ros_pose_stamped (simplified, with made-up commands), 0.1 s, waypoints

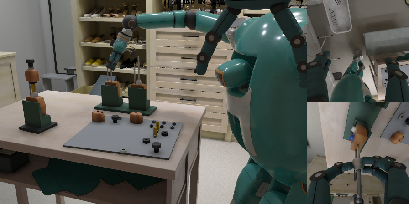R 549 -527 196, 43 -2 -90, 5 100 0, 15, tips 0 -18 129, 12 16 130, -12 14 131. L 300 437 381, -1 0 -100, 82 -58 -1, 126, tips 0 75 145, 12 -74 147, -12 -74 147. Base. Camera 485 837 466, -10 -95 -31, -99 10 0
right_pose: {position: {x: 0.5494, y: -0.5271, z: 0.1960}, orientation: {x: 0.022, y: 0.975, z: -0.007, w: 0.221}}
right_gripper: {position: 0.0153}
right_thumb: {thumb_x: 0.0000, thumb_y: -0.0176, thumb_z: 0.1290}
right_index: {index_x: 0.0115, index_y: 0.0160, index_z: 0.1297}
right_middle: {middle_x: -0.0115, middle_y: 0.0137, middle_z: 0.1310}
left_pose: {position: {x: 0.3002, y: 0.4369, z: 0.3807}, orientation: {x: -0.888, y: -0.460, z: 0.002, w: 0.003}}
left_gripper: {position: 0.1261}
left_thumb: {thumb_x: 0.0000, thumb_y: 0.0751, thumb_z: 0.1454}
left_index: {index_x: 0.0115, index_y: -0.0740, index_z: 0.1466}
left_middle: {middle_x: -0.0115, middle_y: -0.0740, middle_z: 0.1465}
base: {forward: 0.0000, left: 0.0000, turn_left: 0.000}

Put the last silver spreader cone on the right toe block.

right_pose: {position: {x: 0.5494, y: -0.5271, z: 0.1660}, orientation: {x: 0.021, y: 0.978, z: -0.006, w: 0.208}}
right_gripper: {position: 0.0006}
right_thumb: {thumb_x: 0.0000, thumb_y: -0.0086, thumb_z: 0.1240}
right_index: {index_x: 0.0115, index_y: 0.0090, index_z: 0.1277}
right_middle: {middle_x: -0.0115, middle_y: 0.0097, middle_z: 0.1290}
left_pose: {position: {x: 0.3004, y: 0.4370, z: 0.3815}, orientation: {x: -0.889, y: -0.458, z: 0.000, w: 0.002}}
base: {forward: 0.0002, left: 0.0001, turn_left: 0.000}
